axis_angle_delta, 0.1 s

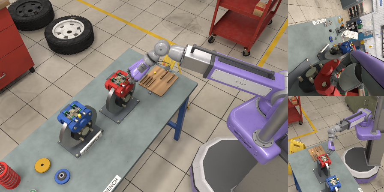R 505 524 268, 47 20 -86, -40 92 0, 0, tips 15 40 122, 16 61 122, 6 33 76, -7 28 67, -16 30 60. Base. Camera -232 889 1214, 52 -31 -79, -51 -86 0

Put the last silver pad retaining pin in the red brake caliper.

position: 0.2 0.1 0.0; rotation: -0.79 -0.60 0.10 0.1; thumb: 0.2 1.6 -0.7; index: 0.2 -1.3 -0.3; middle: 0.0 0.0 0.0; ring: 0.0 0.0 -0.3; little: 0.1 0.0 0.2
